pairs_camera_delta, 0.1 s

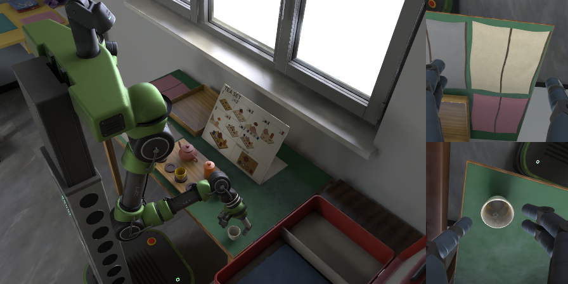R 83 332 1490, 0 73 69, -87 -34 36, 65, tips 0 -42 146, 12 40 147, -12 40 147. L -520 -294 1925, 0 73 69, -65 -52 55, 126, tips 0 75 145, 12 -74 147, -12 -74 147. Base. Camera 1338, 0 -73 -69

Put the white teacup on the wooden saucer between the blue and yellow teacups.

R: position x=+0 y=+16 z=+14 rotation rx=+0.0 ry=+0.3 rz=+0.2 grip=+1 thumb thumb_x=+0 thumb_y=+0 thumb_z=+0 index index_x=+0 index_y=+1 index_z=+0 middle middle_x=+0 middle_y=+1 middle_z=+0 | L: position x=+0 y=+0 z=+0 rotation rx=+0.1 ry=+0.0 rz=+0.0 | base forward=+0 left=+0 turn_left=+0.0
